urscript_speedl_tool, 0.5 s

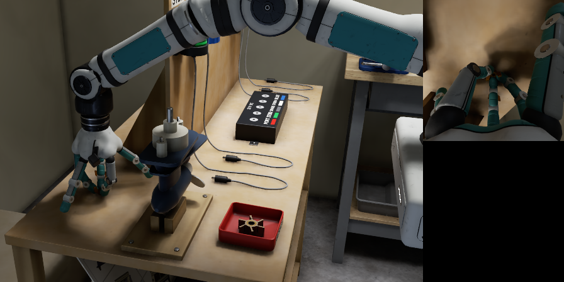R -235 592 1022, 0 100 0, -69 0 72, 11, tips 0 -12 146, 108 -35 133, 8 12 146, -8 11 146, -108 -35 133. Base. Camera 606, 1 42 91, 100 -2 0

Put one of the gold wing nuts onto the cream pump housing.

speedl(in_tool([0.000, -0.004, -0.082, 0.00, 0.00, -0.05]), a=5)
rq_move(255)
set_thumb([0.000, 0.000, 0.000])
set_index([-0.004, 0.001, 0.002])
set_middle([0.000, 0.000, 0.000])
set_ring([0.000, 0.000, 0.000])
set_little([0.009, 0.004, 0.009])
set_base([0.000, 0.000, 0.000])
